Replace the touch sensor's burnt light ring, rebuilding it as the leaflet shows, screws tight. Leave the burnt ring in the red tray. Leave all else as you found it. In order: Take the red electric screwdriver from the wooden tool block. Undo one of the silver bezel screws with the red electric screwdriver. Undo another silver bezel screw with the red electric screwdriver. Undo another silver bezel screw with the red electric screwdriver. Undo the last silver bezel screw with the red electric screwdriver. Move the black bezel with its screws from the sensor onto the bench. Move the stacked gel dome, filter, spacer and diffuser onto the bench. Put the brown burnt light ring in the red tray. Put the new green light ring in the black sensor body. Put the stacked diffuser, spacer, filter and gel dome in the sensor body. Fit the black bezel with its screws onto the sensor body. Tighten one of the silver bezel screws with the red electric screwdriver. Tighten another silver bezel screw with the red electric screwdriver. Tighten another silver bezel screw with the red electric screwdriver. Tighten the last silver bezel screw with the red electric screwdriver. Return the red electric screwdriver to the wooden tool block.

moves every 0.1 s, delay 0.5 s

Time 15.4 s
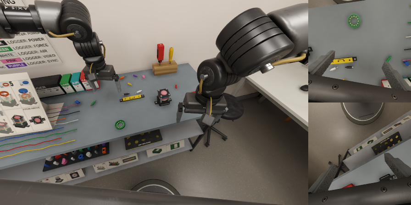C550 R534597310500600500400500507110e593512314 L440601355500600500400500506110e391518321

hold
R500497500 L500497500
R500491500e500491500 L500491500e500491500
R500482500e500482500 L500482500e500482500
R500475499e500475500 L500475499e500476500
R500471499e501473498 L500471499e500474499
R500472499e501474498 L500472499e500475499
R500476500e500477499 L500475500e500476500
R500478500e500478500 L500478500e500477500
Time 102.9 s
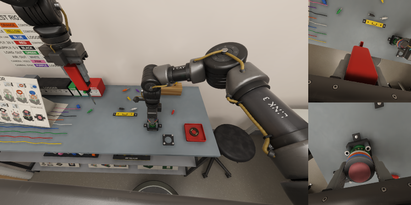C550 R494647344500600500502500600056e546550328 L426573341500600499600500498042e384491296

R500507499
R500514499
R501517499
R500515499
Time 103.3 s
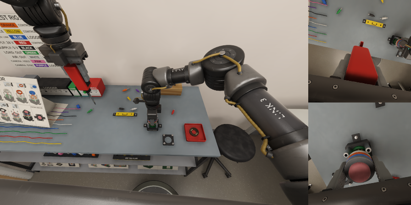C550 R494649344500600500502500600056e546551327 L426573341500600499600500498042e384491296

R500512500
R500508500
R500504499
hold
hold
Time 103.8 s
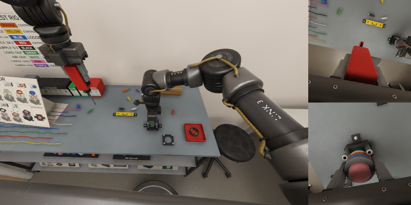C550 R494654344500600500502500600056e545556327 L426573341500600499600500498042e384491296

R500500499500500500511
hold
hold
hold
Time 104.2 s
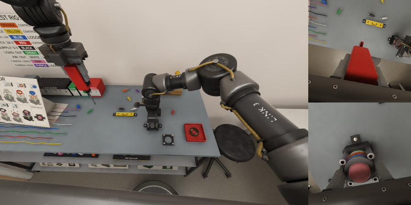C550 R494657344500600500502500600056e545557327 L426573341500600499600500498042e384491296

R501500500
hold
hold
hold
R500492500
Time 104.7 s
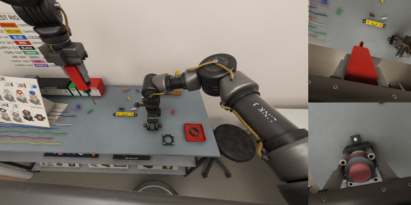C550 R494657344500600500502500600067e544557327 L426573341500600499600500498042e384491296

R500483500
R500473500
R502468498
R509466491
R517470483500500500511
R527482473
R534494466500499500500
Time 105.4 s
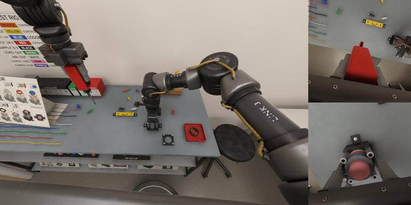C550 R494653344500600500502500600067e546553327 L426573341500600499600500498042e384491296

R537502462
R536506463
R531517468
R523527476
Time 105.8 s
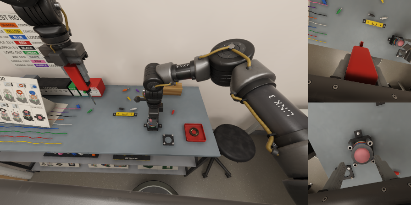C550 R498641340500600500502500600072e554545328 L426573341500600499600500498042e385491296

R512529486
R505523495
R501513499
hold
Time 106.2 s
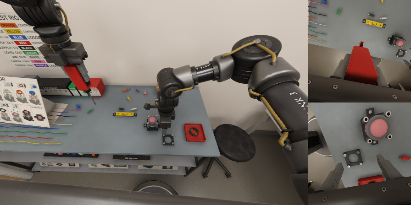C550 R512642326500600501501499600078e568547329 L426573341500600499600500498042e384491296

hold
hold
R500505500
R500512500
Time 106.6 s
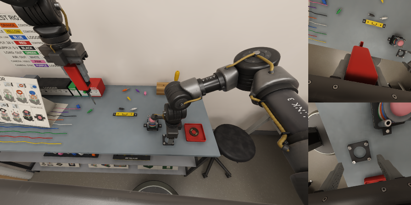C550 R517652321500600500501500600078e570554329 L426573341500600499600500498042e384491296

R500520500
R500524500500501500500
R500525500
R501523500
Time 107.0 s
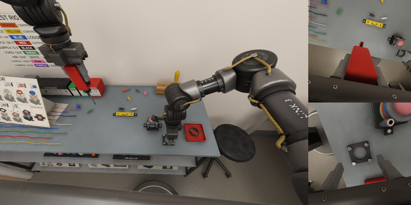C550 R517652321500600500501500600078e570555329 L426573341500600499600500498042e384491296

R501517500
R500511499
R500506500
hold
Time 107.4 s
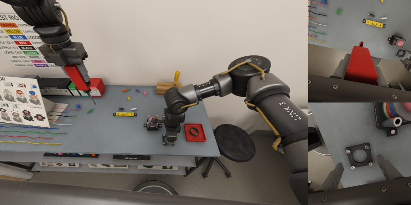C550 R517660321500600500502500600078e569562328 L426573341500600499600500498042e384491296

hold
R500499499500500500495
hold
hold
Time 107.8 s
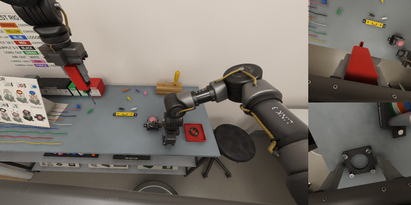C550 R517667321500600500502500600078e568566328 L426573341500600499600500498042e384491296

R500500500500500500495
hold
R501500500500500500495
hold
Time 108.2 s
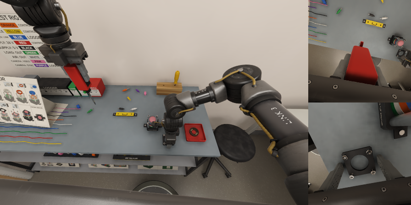C550 R517667321500600500502500600073e568566328 L426573341500600499600500498042e384491296

R501500499500500500495
hold
hold
R500500500
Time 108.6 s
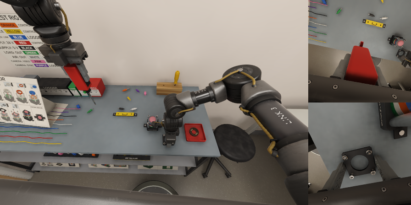C550 R517667321500600500502500600064e568566328 L426573341500600499600500498042e384491296

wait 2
R500492500e500492501
R500483500e501483502
R500468500
R500456500
R497447503
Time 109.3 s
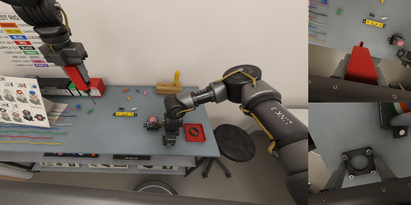C550 R517667321500600500502500600064e568566328 L426573341500600499600500498042e384491296

R492447508
R480459519
R469474531
R461488539
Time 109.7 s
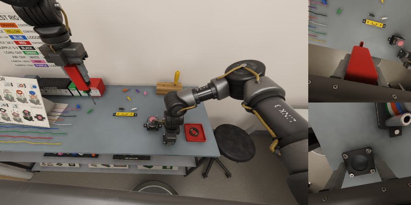C550 R517659321500600500502500600064e569557328 L426573341500600499600500498042e384491296

R460497541
R465504536
R473509528
R485514517
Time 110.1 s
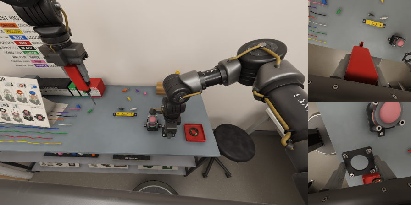C550 R512641326500600500502500600064e564545329 L426573341500600499600500498042e384491296

R494517507
R500514501
hold
hold
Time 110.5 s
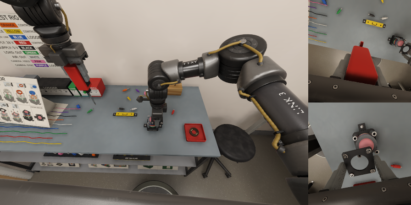C550 R498640341501600499502501600064e550546328 L426574341500600499600500498042e385491296

hold
R499502500
R498504500
R498505500500501500500
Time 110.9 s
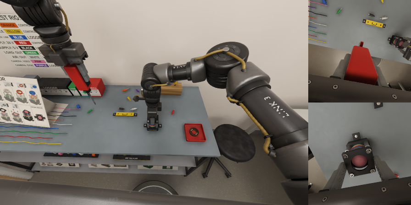C550 R494645344500600500502500600064e547550328 L426573341500600499600500498042e384491296

R500505500
R501504499
R500504499
hold
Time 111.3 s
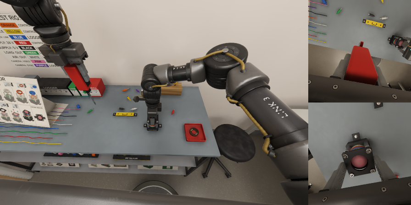C550 R494646344500600500502500600064e546550328 L426573341500600499600500498042e384491296

R500501500
hold
hold
R501501500500500500511
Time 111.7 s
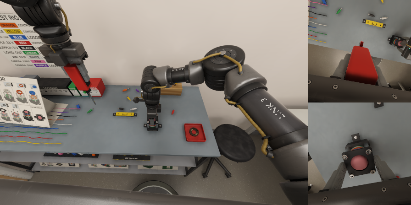C550 R494648344500600500503500600064e546552328 L426573341500600499600500498042e384491296

hold
hold
R500499500
hold
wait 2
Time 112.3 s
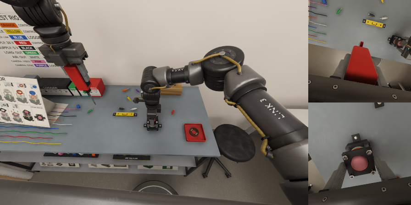C550 R494648344500600500503500600074e546552328 L426573341500600499600500498042e384492296

R500491499
R501481499500500501500
R503467500500500503500
R506460499500500506503
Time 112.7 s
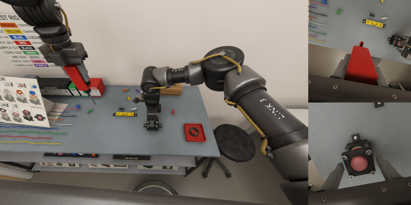C550 R494648344500600500503500600075e546552328 L426573341500600499600500498042e384491296

R511464500501500512500
R516474499500500517500 L503499499
R519484499500500519500e570502498 L511503499
R519487499500500520500e568508494 L522507499
R519488499500499521500e568511489 L533513498
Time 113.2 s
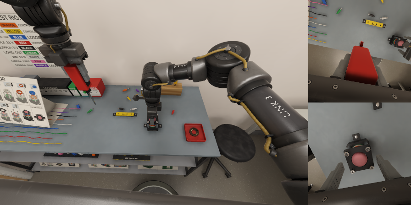C550 R495640344498600500503500600075e551545328 L426574341500600499600500498042e384491296

R519489499500499521500e566515485 L541517498
R519488499500500521500e562519480 L547521497
R519487499500500520500 L549520497
R519487499500500520500 L549521496500499500500e536508524
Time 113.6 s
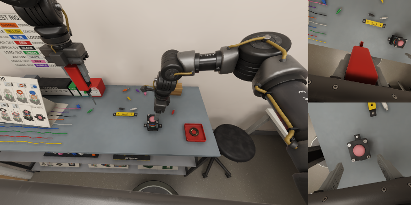C550 R500630344476597501503500600078e576544328 L429575341500600499600500498042e386492298

R518485500501500520500 L550519497e538505526
R519487499501500520500 L549521497e540507524
R519487499501500521500 L549522497e542511521
R520485499500500521500 L549521497e543512519
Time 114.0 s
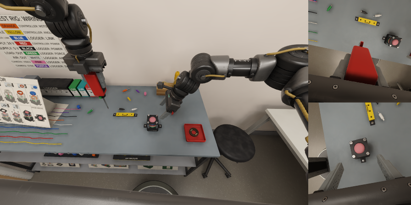C550 R507625344450587501502500600078e601550321 L445582340499600499600501498042e397494307

R520485499500500521500 L549521497e544514517
R519486499501500519500 L545523497e542515515
R518487499501500518500 L539525497e537517513
R514489499500500515500 L526523498e526516511
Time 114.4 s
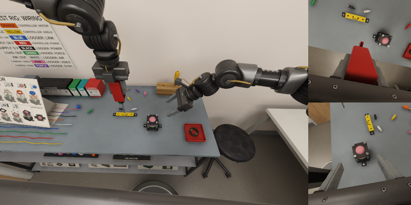C550 R515620344429571502502500600078e619559310 L464591340499600499600501499042e413497317

R510492500500500511500 L513518499e514513508
L504510500e505507504
R500498500 Le501502501
hold
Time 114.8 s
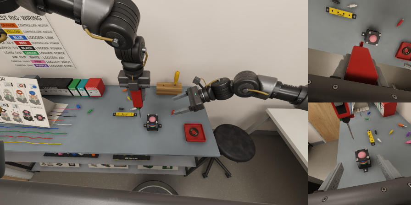C550 R522614343413549502502500600078e630566299 L482600338499600499600501499042e430503323

hold
hold
L500501500
L499504500
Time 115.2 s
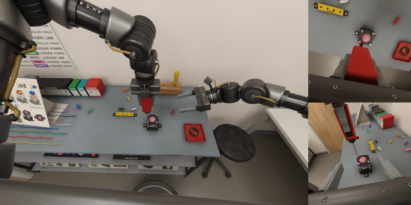C550 R526611344407538502502500600078e633569295 L488606338499600499600500499042e434507325

L499509499
L499511499
L500510499
hold
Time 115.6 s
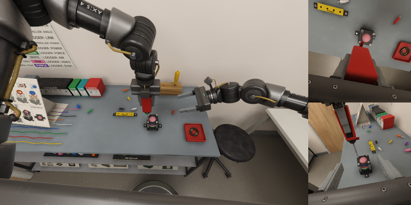C550 R526611344407538502502500600078e633569295 L488606338500600499600500499042e434507326

hold
L499510501499500499500
hold
hold
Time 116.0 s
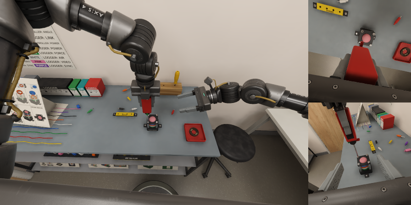C549 R526611344407538502502500600078e633569296 L488608339500600500600500499042e435508327

R500500501 L500511500
hold
L500511501
hold
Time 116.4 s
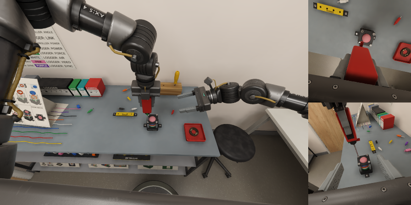C549 R526611344407538502502500600078e633569296 L488608339499600500600501499042e434508327

hold
hold
hold
L500511501
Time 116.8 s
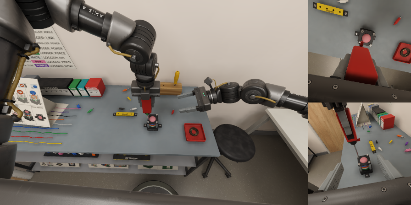C549 R526611344407538502502500600078e633569296 L488608339500600500600500499042e435509327

hold
hold
hold
L499511501
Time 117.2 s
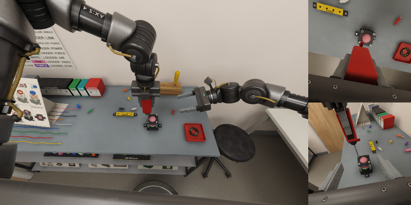C549 R526611344407538502502500600078e633569296 L488608339500600500600500499042e435509327

hold
hold
hold
hold
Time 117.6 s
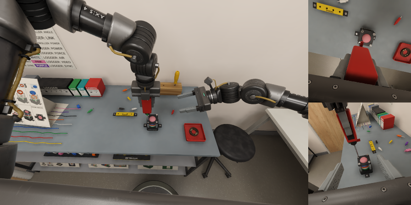C549 R526611344407538502502500600078e633569296 L488609339499600500600501499042e435509327

hold
hold
hold
L500500502500500500500
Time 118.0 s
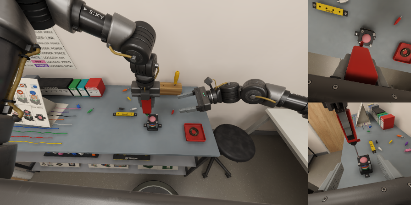C549 R526611344407538502502500600078e633569296 L488609339500600500600500499042e435509327

hold
hold
hold
hold
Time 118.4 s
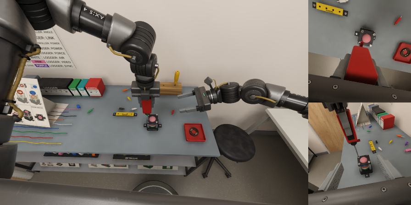C550 R526611344407538502502500600078e633569296 L488609339500600500600500499042e434509327

L499504500
L499508500501502499500
L499509500
hold
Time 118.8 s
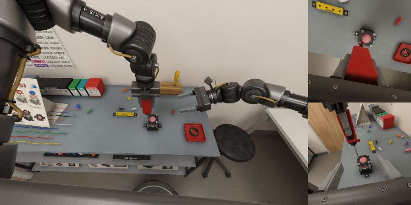C550 R526611343407538502502500600078e633568295 L488609339500600499600500500042e434509327

hold
L500509501500501500500
hold
hold
L500498501
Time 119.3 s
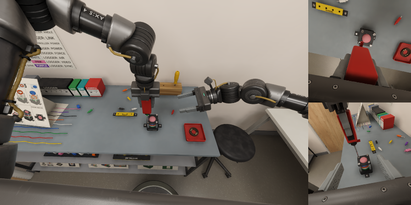C549 R526611344407538502502500600078e633569296 L488609339500600500600500499042e434510328

L501487502
L509479509
L519473518
L530472527
